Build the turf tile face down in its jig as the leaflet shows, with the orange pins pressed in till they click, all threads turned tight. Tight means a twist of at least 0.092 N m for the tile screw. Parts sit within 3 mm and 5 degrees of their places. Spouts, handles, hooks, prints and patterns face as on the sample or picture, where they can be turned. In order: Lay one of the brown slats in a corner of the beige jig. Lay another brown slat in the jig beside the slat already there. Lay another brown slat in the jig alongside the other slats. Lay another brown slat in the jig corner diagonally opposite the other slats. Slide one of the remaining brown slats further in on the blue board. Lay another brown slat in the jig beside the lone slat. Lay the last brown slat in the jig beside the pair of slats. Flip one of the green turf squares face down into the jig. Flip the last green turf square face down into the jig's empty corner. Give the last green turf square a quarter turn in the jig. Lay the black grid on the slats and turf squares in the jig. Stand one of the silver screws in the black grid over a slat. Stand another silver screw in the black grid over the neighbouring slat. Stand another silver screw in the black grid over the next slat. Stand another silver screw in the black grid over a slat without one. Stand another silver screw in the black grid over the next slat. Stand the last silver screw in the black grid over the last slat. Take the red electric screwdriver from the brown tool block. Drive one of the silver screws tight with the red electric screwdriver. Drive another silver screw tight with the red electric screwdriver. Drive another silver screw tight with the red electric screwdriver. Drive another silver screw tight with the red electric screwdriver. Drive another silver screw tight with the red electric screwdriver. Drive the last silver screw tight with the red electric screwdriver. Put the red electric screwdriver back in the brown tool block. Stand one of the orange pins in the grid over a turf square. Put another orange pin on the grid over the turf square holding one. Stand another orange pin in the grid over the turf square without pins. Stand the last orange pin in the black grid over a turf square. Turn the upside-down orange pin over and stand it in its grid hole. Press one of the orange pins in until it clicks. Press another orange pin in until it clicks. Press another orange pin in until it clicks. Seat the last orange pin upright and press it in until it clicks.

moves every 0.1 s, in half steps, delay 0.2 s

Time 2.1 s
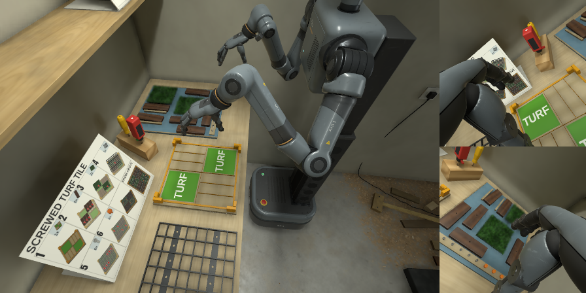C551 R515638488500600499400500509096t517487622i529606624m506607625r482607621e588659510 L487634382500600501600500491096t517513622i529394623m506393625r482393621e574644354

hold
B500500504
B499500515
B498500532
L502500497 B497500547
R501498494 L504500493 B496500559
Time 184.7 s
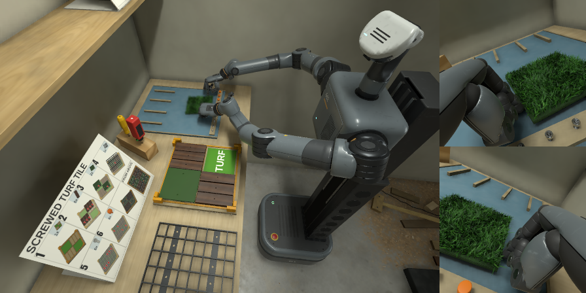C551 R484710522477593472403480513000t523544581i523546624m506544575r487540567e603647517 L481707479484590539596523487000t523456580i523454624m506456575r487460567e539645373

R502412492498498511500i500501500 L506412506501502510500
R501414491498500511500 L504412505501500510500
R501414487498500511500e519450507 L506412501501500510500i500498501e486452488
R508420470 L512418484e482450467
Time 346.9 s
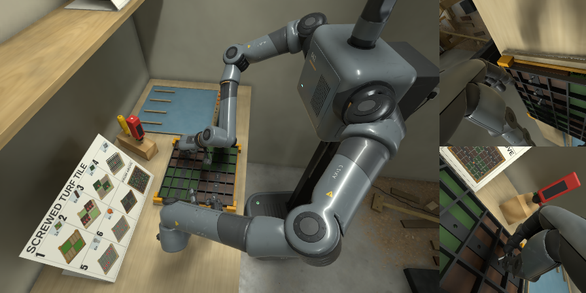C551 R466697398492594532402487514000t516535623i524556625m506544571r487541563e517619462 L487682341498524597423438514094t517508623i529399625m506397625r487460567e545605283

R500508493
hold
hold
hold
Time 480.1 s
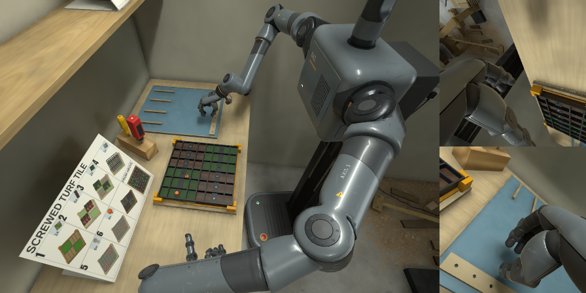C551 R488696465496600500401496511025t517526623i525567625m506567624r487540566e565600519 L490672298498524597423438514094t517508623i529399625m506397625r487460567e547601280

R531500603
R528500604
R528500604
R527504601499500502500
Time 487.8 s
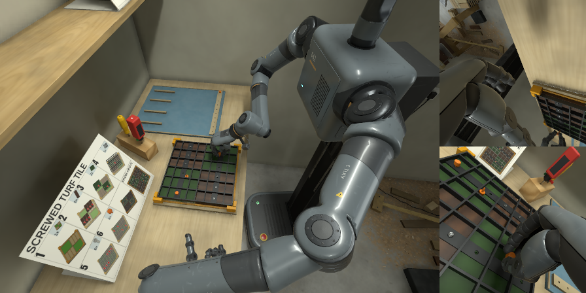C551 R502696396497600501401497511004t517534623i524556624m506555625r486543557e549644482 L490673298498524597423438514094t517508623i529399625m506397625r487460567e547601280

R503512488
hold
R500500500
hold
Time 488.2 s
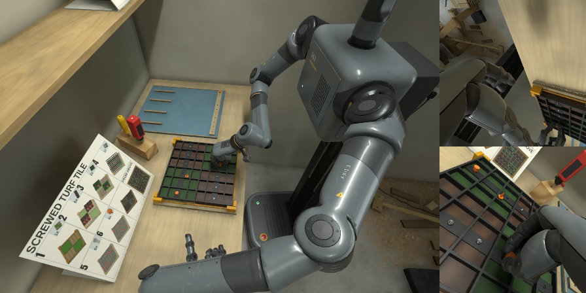C551 R503700388497600500401497511004t517534623i524556624m506555625r486543557e548648474 L490673298498524597423438514094t517508623i529399625m506397625r487460567e547601280

hold
R497502501
R495506501
R494508503
R495508501
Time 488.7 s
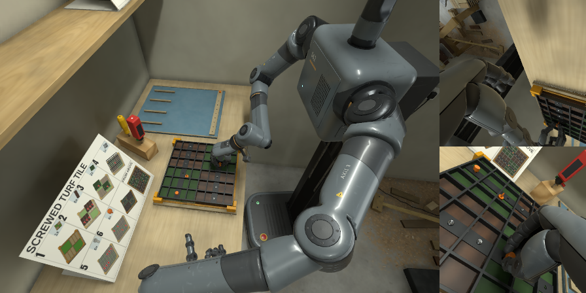C551 R503700387497600500401497511004t517534623i524556624m506555625r486543557e548648474 L490673298498524597423438514094t517508623i529399625m506397625r487460567e547601280

R497508501
R500508500
R502506501
R502504501
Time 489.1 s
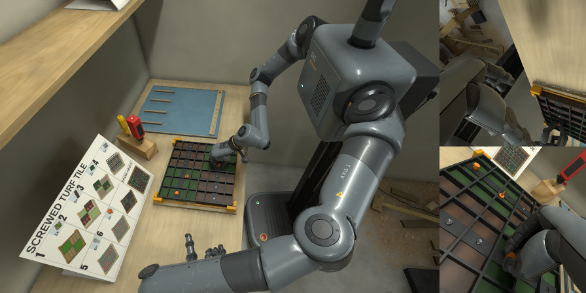C551 R502702388497600500401497511004t517534623i524556624m506555625r486543557e548648474 L490673298498524597423438514094t517508623i529399625m506397625r487460567e547601280

hold
hold
R500504500
R500506500t502520492i499490496m500490494
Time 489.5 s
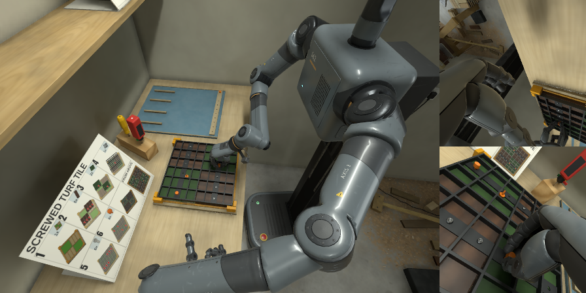C551 R502703388497600500401497511004t517534623i524555624m506555625r486543557e548648474 L490672298498524597423438514094t517508623i529399625m506397625r487460567e547601280

R502508501t502523491i499489496m500488494
R502510501t503524490i499487495
R500510500m500488494
R500510500t502523491
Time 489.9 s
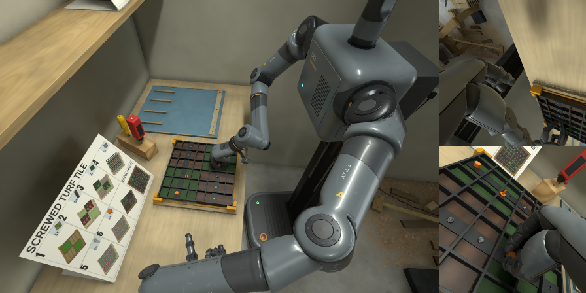C551 R502703388497600500401497511003t517535623i524556624m506554624r486543557e548648474 L490672298498524597423438514094t517508623i529399625m506397625r487460567e547601280

hold
hold
R499504502
R499502502
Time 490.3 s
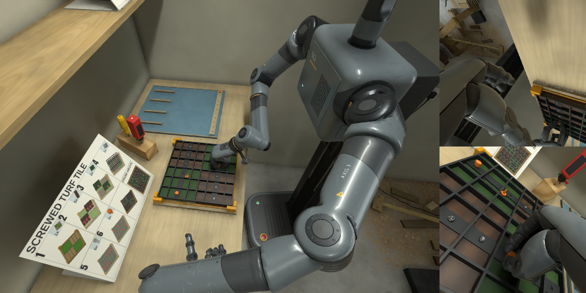C551 R502704388497600500401497511003t517536623i524555625m506555624r486543557e548648473 L490672298498524597423438514094t517508623i529399625m506397625r487460567e547601280

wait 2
Rt501512496i499493498m500493497
Rt500501500i500500501m500499500
Rt500499500i500501500m500501500
Rt500499500i500501500m500502500
Rt500498499i500502499m500502499
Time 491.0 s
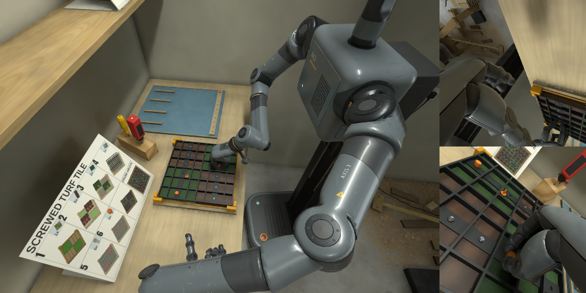C551 R502704388497600500401497511005t517534623i524557626m506556625r486543557e548648474 L490672298498524597423438514094t517508623i529399625m506397625r487460567e547601280

Rt500498500i500503500m500503500
Rt500491500i501511499m500511500r500499504
Ri501512499m500511500r500498506
Rt500495500i501511499m500507500r500497507
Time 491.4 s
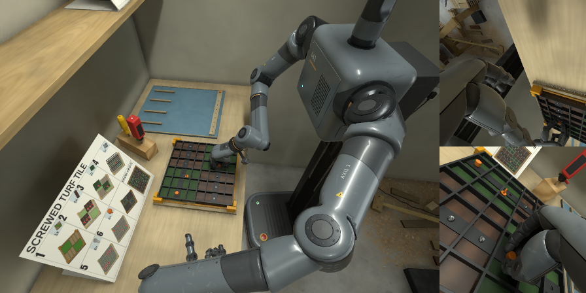C551 R502704388497600500401497511010t517532623i525558625m506558624r486543557e548648474 L490673298498524597423438514094t517508623i529399625m506397625r487460567e547601280

Rt500500501i500503500r500499505
Ri500499501r500500504
hold
Rr500500502
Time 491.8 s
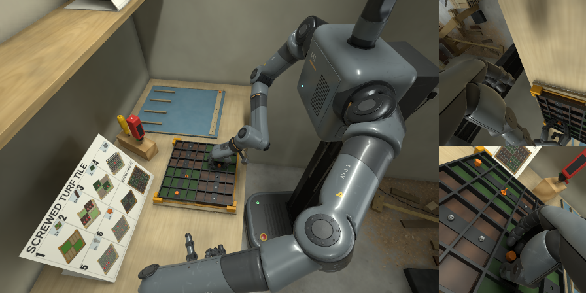C551 R502704388497600500401497511026t517525623i526569624m506567625r487540564e548648474 L490672298498524597423438514094t517508623i529399625m506397625r487460567e547601280

R500498500i500499500
hold
hold
R500498500
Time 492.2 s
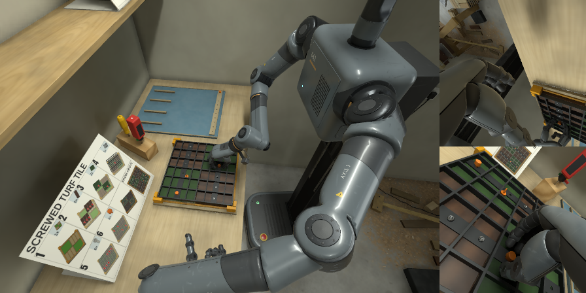C551 R502704388497600500401497511025t517526624i525568625m506567625r487540566e548648474 L490672298498524597423438514094t517508623i529399625m506397625r487460567e547601280

R500494500
R500484500
R500472500e491494504
R500466516e493488519
R501464542500502500500e504484541
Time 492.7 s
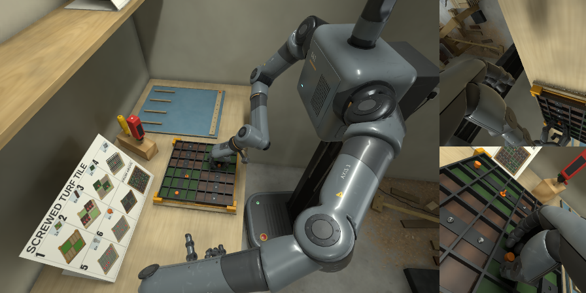C551 R502702388497600500401497510024t517526624i525567625m506567625r487540566e548648474 L490673298498524597423438514094t517508623i529399625m506397625r487460567e547601280

R502474573500504500500e519478564
R503488599500506500500e531470583
R503498610500506500500e539460589
R502500612500506500500e542450587
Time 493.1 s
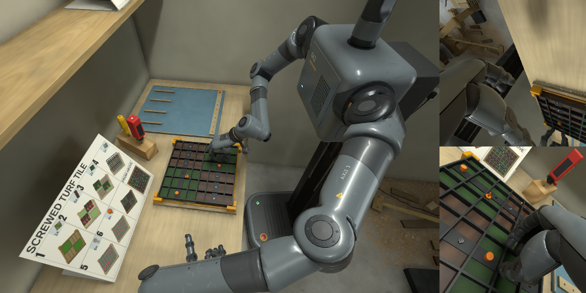C551 R502695396497600500401497512024t517526624i525567625m506567625r487540566e549644482 L490673298498523597423438514094t517508623i529399625m506397625r487460567e547601280

R500498611502506501500e544442583
R500500611502506501500e546436577
R501500609502506501500e542428571
R503500610500506500500
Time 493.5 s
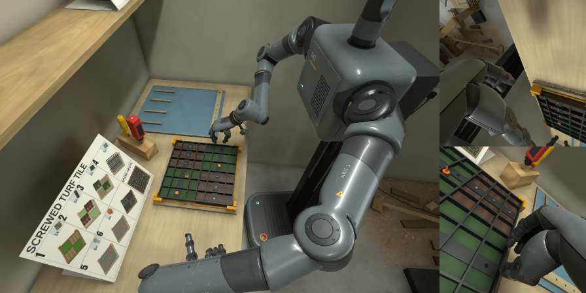C551 R502695420497600500401497517024t517526624i525567625m506567625r487540566e558634501 L490672298498524597423438514094t517508623i529399625m506397625r487460567e547601280

R502500612500506500500
R502500612501506503500
R502498612501506503500
R500498611500506500500e527404529
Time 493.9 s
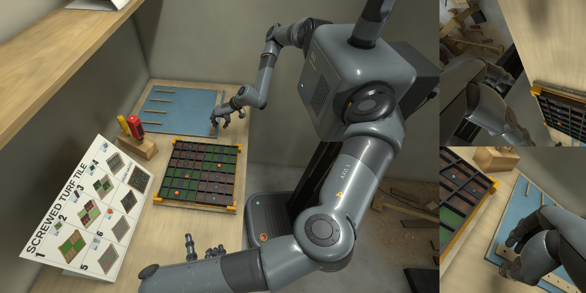C551 R503695445497600500402497521024t517526624i525567625m506567625r487540566e568617515 L490672298498524597423438514094t517508623i529399625m506397625r487460567e547601280

R500500611500506500500e521410519
R502500612502508501500e521418512
R503498610502506501500e516424505
R501498609500506500500e511428502
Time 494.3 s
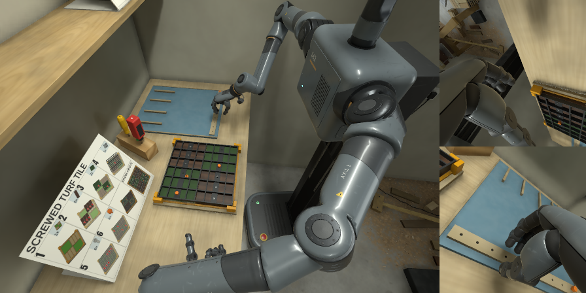C551 R503695469496600500403496525024t517526624i525567625m506567625r487540566e575597522 L490672298498524597423438514094t517508623i529399625m506397625r487460567e547601280

R500500611500506500500
R502500612501506503500
R502502612501506503500
R500502611500506500500
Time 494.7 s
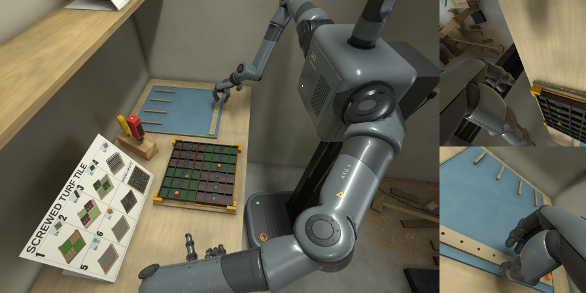C551 R504695493496600501405496530024t517526624i525567625m506567625r487540566e577582522 L490672298498524597423438514094t517508623i529399625m506397625r487460567e547601280

R502512608500506500500
R501524602500506500500
R502536577500506500500
R502540540
